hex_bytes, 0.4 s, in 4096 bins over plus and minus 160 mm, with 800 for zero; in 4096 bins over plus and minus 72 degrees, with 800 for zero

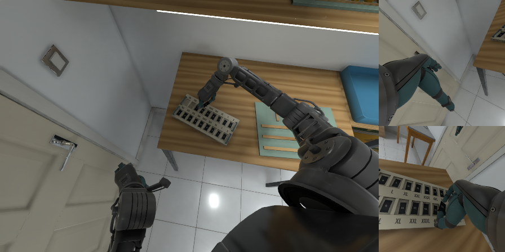R 86 691 429, 1 100 0, -83 0 -56, 18, tips 17 24 106, 17 69 108, 7 44 63, -10 42 56. L -180 577 54, 0 100 0, 71 0 -71, 96, tips 15 12 123, 21 -106 124, 4 -106 125, -13 -107 122. Base. Head -45 66. Camera 757, 0 91 41, 100 0 0

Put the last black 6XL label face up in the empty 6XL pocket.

54C98891A8017F75C2F87800800800800800800800800800800800800800800800800800800000800800800800800800800800800800800800800800800800800
